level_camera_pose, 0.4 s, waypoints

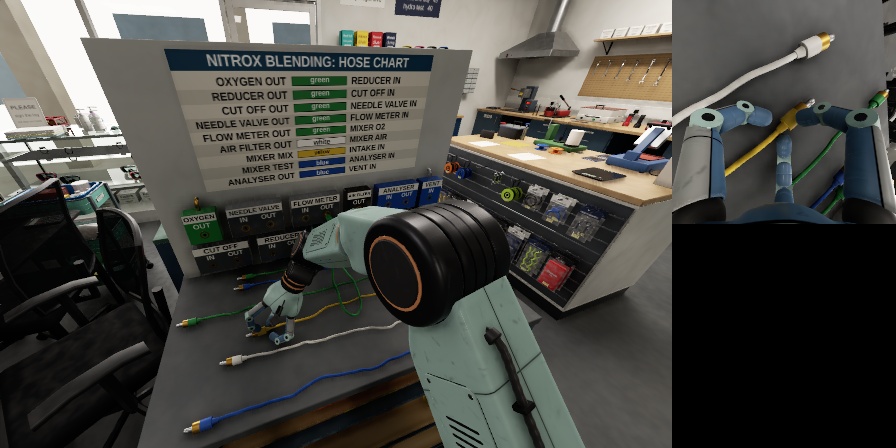R -178 554 383, -49 85 -22, -73 -26 63, 30, tips 0 -23 133, 20 12 133, -20 11 133. Base. Head -17 32. Camera 562, 0 52 85, 100 0 0
R456638346451585478427474563030t500500500i500500500m500500500 B500500500 E500500

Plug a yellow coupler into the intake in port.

R455639346451584479427473563022t500505500i500499500m506497500
